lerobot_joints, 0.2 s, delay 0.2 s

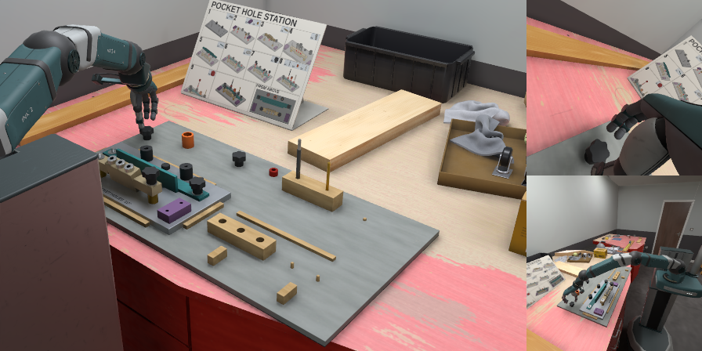R joints 63 71 44 28 0, 434 -688 69, 0 0 -100, 46 -89 0, 45, tips 15 17 125, 24 77 125, 7 77 125. Torso joints 753. Base. Camera -736 309 779, 53 -68 -50, -78 -62 1
{"j1.pos": 62.6, "j2.pos": 70.6, "j3.pos": 44.2, "j4.pos": 28.3, "j5.pos": 0.3, "grip.pos": 47, "thumb_x.pos": 15.2, "thumb_y.pos": 16.8, "thumb_z.pos": 124.5, "index_x.pos": 24.0, "index_y.pos": 77.2, "index_z.pos": 125.3, "middle_x.pos": 6.6, "middle_y.pos": 77.2, "middle_z.pos": 125.4, "t1.pos": 752.6, "forward.pos": 0.0, "left.pos": 0.0, "turn_left.pos": 0.0}

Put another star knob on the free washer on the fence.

{"j1.pos": 62.5, "j2.pos": 72.0, "j3.pos": 43.9, "j4.pos": 27.0, "j5.pos": 0.5, "grip.pos": 47, "thumb_x.pos": 15.4, "thumb_y.pos": 16.5, "thumb_z.pos": 124.5, "index_x.pos": 24.0, "index_y.pos": 77.4, "index_z.pos": 125.3, "middle_x.pos": 6.5, "middle_y.pos": 77.0, "middle_z.pos": 125.3, "t1.pos": 752.6, "forward.pos": 0.0, "left.pos": 0.0, "turn_left.pos": 0.0}
